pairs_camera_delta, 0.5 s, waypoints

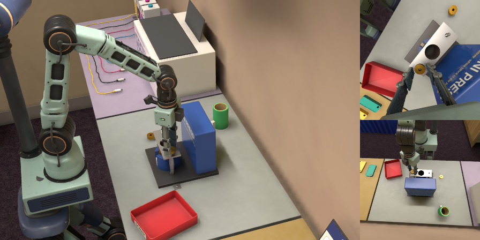R -33 92 1772, 4 80 60, 35 -57 74, 41. Base. Camera 1279, -5 -80 -60

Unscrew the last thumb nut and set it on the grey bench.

position x=+0 y=+1 z=+0 rotation rx=+3.1 ry=+50.9 rz=+37.8 | base forward=+0 left=+0 turn_left=+0.0
